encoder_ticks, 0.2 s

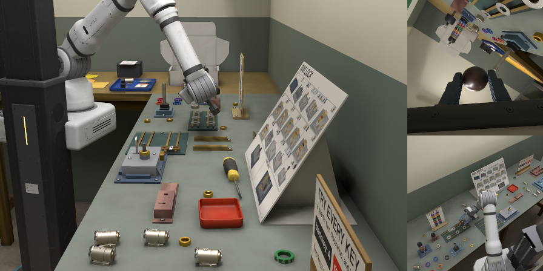R joints 104 44 105 51 101 -17, 132 -418 135, 89 43 -16, -43 64 -64, 41. Torso joints 438. Base. Camera -1391 -933 452, 91 28 -29, 30 -95 0
3228,2552,3240,2624,3196,1857,41,438,0,0,2048

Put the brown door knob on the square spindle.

3262,2623,3201,2625,3299,1845,31,439,0,0,2048
